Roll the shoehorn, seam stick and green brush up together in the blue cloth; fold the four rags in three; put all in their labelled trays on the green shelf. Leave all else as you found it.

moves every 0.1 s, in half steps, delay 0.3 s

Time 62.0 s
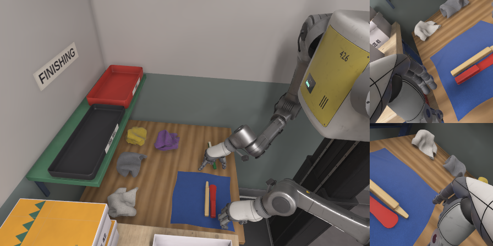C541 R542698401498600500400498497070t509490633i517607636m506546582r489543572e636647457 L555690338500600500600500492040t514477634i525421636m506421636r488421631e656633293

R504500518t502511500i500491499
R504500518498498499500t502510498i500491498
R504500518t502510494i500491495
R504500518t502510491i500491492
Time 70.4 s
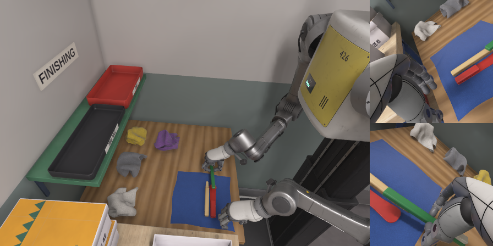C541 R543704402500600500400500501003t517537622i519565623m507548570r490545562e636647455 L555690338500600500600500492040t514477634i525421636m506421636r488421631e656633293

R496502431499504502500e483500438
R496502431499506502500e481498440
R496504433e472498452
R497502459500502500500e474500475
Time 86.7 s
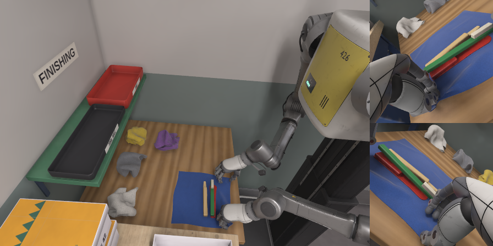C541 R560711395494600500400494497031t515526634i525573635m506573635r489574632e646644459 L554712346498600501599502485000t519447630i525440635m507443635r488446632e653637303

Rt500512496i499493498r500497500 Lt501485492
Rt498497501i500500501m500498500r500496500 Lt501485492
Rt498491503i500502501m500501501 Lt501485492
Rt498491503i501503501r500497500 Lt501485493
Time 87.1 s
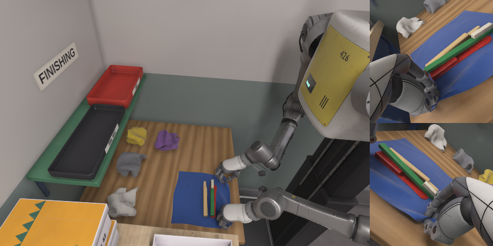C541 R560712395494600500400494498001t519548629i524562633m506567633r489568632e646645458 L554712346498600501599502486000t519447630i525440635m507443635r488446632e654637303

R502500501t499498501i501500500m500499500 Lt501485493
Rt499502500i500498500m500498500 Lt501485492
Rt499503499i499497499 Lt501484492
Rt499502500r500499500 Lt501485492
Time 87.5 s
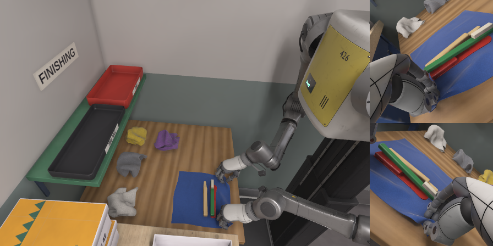C541 R560712395494600500400494498007t517542631i524564634m506567634r489564632e646645459 L554712346498600501599502485000t519447630i525440635m507443635r488446632e653637303

Rt499499501i500500501 Lt501485492
Rt499496502i501502501 Lt501485492
Rt499495502m500500501r500499500 Lt501485492
Lt501485493
Rt499495502i500501501r500499500 Lt501485493
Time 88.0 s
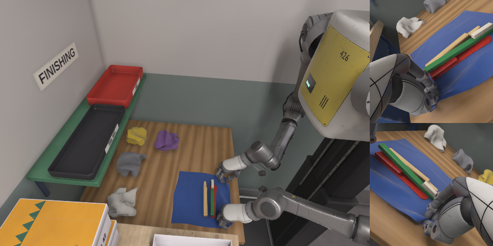C541 R560712395494600500400494498004t518544632i524562634m506565634r489562632e646644459 L554712346498600501599502485000t519447630i525440635m507443635r488446632e653637303

Rt499495502r500499500 Lt501485492
Rt499502499i499497499m500498499 Lt501484492
Rt501512495i499491496m500495498r500499500 Lt501485492
Rt502521491i498486495m500492497r500499500 Lt501485492
Rt501519492 Lt501485492
Rt501518492 Lt501485492
Rt501518492i499488495m500495498r500499500 Lt501485492
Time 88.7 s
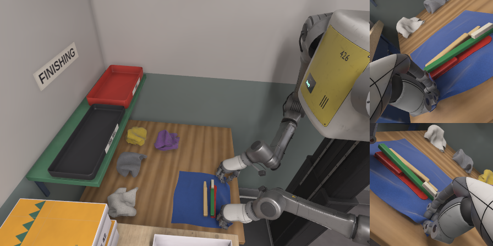C541 R560712395494600500400494498000t518545631i524560634m506563634r489560632e646644459 L554712346498600501599502485000t519447630i525440635m507443635r488446632e653637303

Rt501519491i499487495r500498500 Lt501485493
Rt501519491 Lt501485493
Rt501518492 Lt501485493
Rt501518492m499495498 Lt501484492
Rt501518492 Lt501485492
Rt501518492i497486495r500499500 Lt501485492
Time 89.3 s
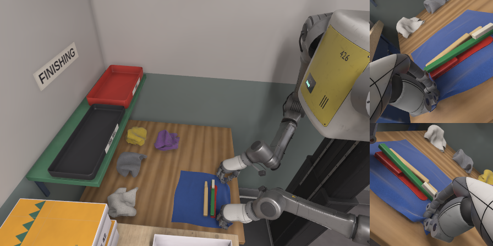C541 R560712395494600500400494498000t518548631i525561634m507560633r489558632e646644459 L554712346498600501599502485000t519447630i525440635m507443635r488446632e653637303

Rt501518492m500495499 Lt501485492
R497496500500500497500t501519491 L500498500500500497500t501485492
R496490502501500493500t502519491i497486494m500495498 L497490500498500496500t501485492
R492484501501500493500t502520491i497485494m500495498r500499500 L494484501498500493500t501485493
R490480500501500493500t502520491 L492480501499500492500t501485493e476504481
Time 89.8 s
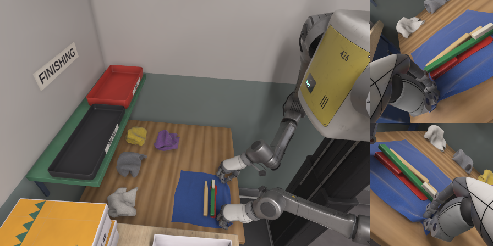C541 R560712395494600500400494498000t518547632i525561635m506559634r489557632e646644459 L554712346498600501599502486000t519447630i525440635m507443635r488446632e653637303

R489480501501500488500t502520491m500495498 L489480501497500490500t501485493e471506479
R486480502500500484500t502520491 L487482500497500488500t501485492
R480480502499500482500t502520491r500499500 L483482502500500484500t501485492m499507496
R478480503500500480500t502520491m500495498e457508494 L480480502498500483500t501485492
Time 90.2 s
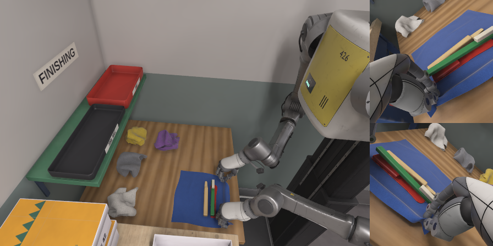C541 R558709395499600500400499498000t518548632i525561635m506558634r489556632e645645458 L553709346503600500599497486000t519447630i525440635m507443635r488446632e651638301

R476480501500500480500t502520491e445508502 L479482501497500485500t501485493
R475482503500500480500t502520490m500494497e433506511 L476482501497500485500t501485493
R480486502501500486500t502521490i497484493e444502512 L480486502497500488500t501485493
Rt502521490 Lt501485493m500501500r500501500
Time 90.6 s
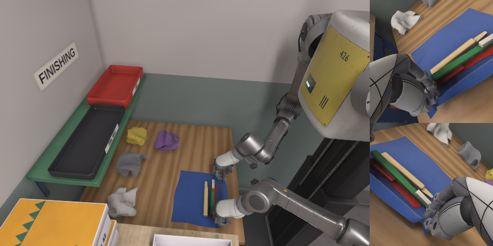C541 R555705396511599500401511498000t518548632i525561635m506558634r489555632e638646457 L550705346512599499598488486000t519446630i525439636m506445634r488446632e642640298

Rt502521490 L502496501t501485493
Rt502520490 Lt501485493i497518493
Rt502520490 Lt501485492m500502499r500498500
Rt502521490 Lt501485492
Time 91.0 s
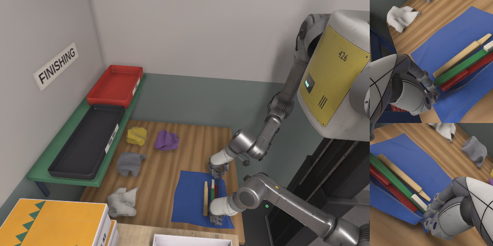C541 R552703396521598500402521498000t518548632i524561635m506558634r489555632e628647459 L547703347521598497597479486000t520446630i525439636m506448632r488447632e635642298

Rt502520490 Lt501485492i497519492m500503499
Rt502520490 L502500501t501486492i497518492m500502499r500499500
Rt502520490 L509502502502500504500t501498497i498509496m500495501r500494500
Rt502520490 L516504500503500510500t497517502i499495499m500486502r500491499
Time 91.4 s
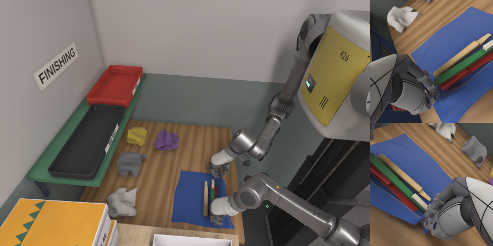C541 R552703396521598501402521498000t518548632i524561635m506558634r489555632e628647459 L547703347520598497597479486000t520445630i525439636m506448632r488445632e635642298

Rt502520490 L518506499501500511500t495528504i501485501m500482503r500487500
Rt502520490 L517508501501500511500t495527504i502485501m500487502r500485500
Rt502520490 L514510501503500512500t497515502i499490501m500490501
Rt502521490 L514510501503500512500
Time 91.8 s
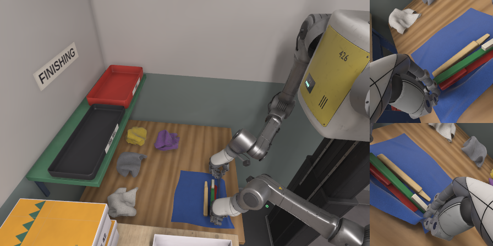C541 R552703396521598501402521498000t518548632i524561635m506558634r489555632e628647459 L548703346516599498598483486000t518454631i526438635m506439634r488438631e638641298

Rt502521490 L514508501500500513500t500501500
Rt502520490 L512508501500500513500
Rt502520490 L510508500501500511500t500499500i500500499m500499500
Rt502521490 L510508500503500512500i500501499
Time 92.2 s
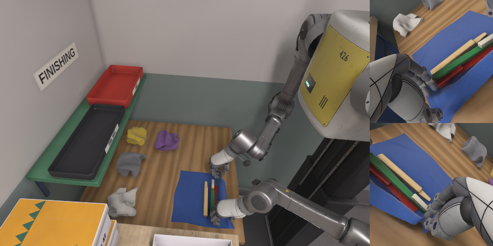C541 R552703396521598501402521498000t518548632i524561635m506558634r489555632e628647459 L551705347508600499599492485033t514475634i525424636m506426635r488425631e644639298

Rt502521490 L507510501503500512500
Rt502520490 L507510501503500510500
Rt502520490 L504510501501500506500
Rt502520490 L503510500
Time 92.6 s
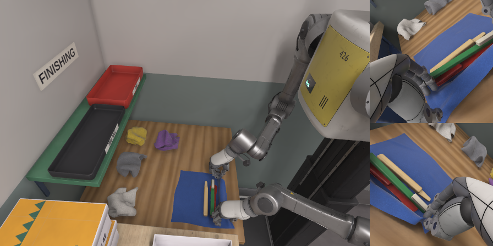C541 R552703396521598501402521498000t518548632i524561635m506558634r489555632e628647459 L552707347501600500599499485033t515474634i525425635m506425635r488425631e650638300

Rt502521490 L500510500
Rt502521490 L500510500
Rt502520490 L502512501
Rt502520490 L502510501
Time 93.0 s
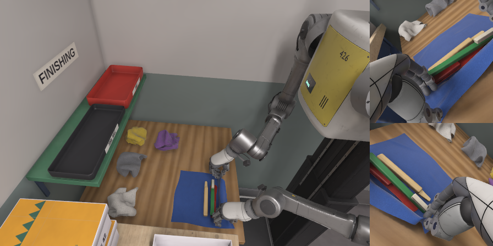C541 R552703396521598501402521498000t518548632i524561635m506558634r489555632e628647459 L553709347496600501599504485033t515474634i525425635m506425635r488425631e653637302

Rt502520490
Rt502521490 Lt500499500i500501500m500501500r500501500
Rt502521490 Lt500495499i499503499m500502499r500505500
Rt502520490 Lt501490498i499506499m500503499r500506500
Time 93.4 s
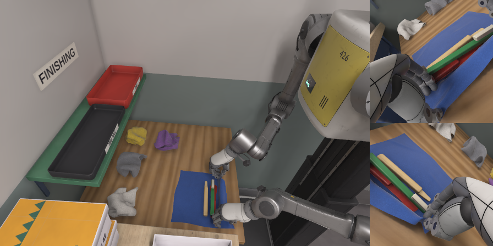C541 R552703396521598501402521498000t518548632i524561635m506558634r489555632e628647459 L552712347496600501599504485033t515474634i525425635m506425635r488425631e653638303

Rt502520490 Lt501488498i499506499m500503499
Rt502520490 Lt500490498i500505499m500503499
Rt502521490 Lt500493498i500504499m500503499r500502500
Rt502521490 Lt499495499i500504499m500504500r500503500
Rt502520490 Lt499497499
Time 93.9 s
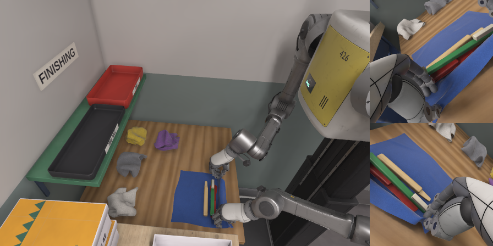C541 R552703396521598501402521498000t518548632i524561635m506558634r489555632e628647459 L552712347496600501599504485020t516466632i524431634m506428634r488430631e653638303

Rt502520490 Lt499497500i500503500r500502500
Rt502520490 Lt499497500m500502500r500502500
Rt502521490 Lt499498500i500502500m500502500r500502500
Rt502521490 Lt499497500i500503500m500503500r500503500
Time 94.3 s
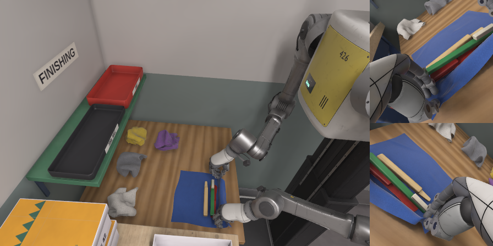C541 R552703396521598501402521498000t518548632i524561635m506558634r489555632e628647459 L552712347496600501599504485008t517458631i524436633m506432634r488433631e653638303

Rt502520490 Lt499497500m500503500r500503500
Rt502520490 Lt499497500i500503500m500503500r500503500
Rt502520490 Lt499497499i500503499m500503499r500503500
Rt502521490 Lt499497499i499503499m500503499r500503500
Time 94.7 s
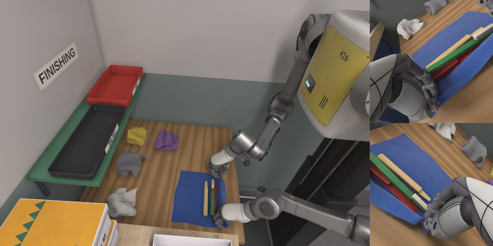C541 R552703396521598501402521498000t518548632i524561635m506558634r489555632e628647459 L552712347496600501599504485003t518456631i524438633m506435634r488436631e653638303

Rt502521490 Lt499497499
Rt502520490 Lt499497499
Rt502520490 Lt499497499r500501500
Rt502520490 Lt499498500i500503500
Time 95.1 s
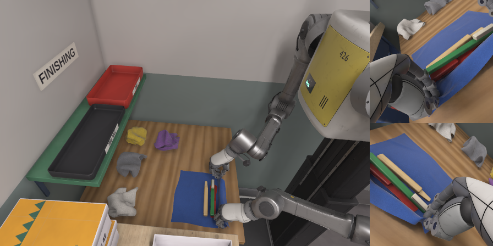C541 R552703396521598501402521498000t518548632i524561635m506558634r489555632e628647459 L552712347496600501599504485000t518453631i524441633m506438634r488439631e653638303

Rt502521490 Lt499498500m500501501
Rt502521490 Lt499497499r500501500
Rt502520490 Lt499496499i500504499m500502500r500502500
Rt502520490 L502496501t499496499m500502500
Rt502520490 L502492501500500497500t499496499
Rt502521490 L499488502499500494500t499495499i499505499m500502500r500501500
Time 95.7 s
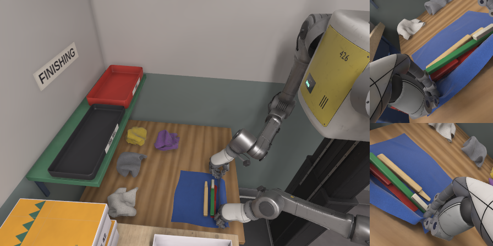C541 R552703396521598501402521498000t518548632i524561635m506558634r489555632e628647459 L552712347496600501599504485000t518452631i524442634m506440634r488442631e653638303

Rt502521490 L496486502499500494500t500495498r500502500
Rt502520490 L496486502499500494500t500494498i499506498m500502499
Rt502520490 L497486500499500494500t500494497i499507497m500502499r500502500
Rt502520490 L493484499499500492500t499504502i501502500m500501501r500503500
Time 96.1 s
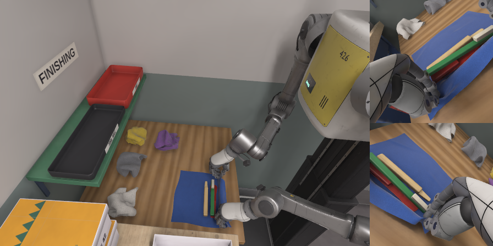C541 R552703396521598501402521498000t518548632i524561635m506558634r489555632e628647459 L552710347498600500599502485000t518452632i524442635m506443634r489444631e652638302

Rt502521490 L490484500497500488500t499503503i500503501m500502502r500503500
Rt502521490 L486484502497500485500m500503501
Rt502520490 L482484504496500482500t500501500i499502499m501500500r500497500e447512486
Rt502520490 L480484502498500483500t501494498i499505498m500502499
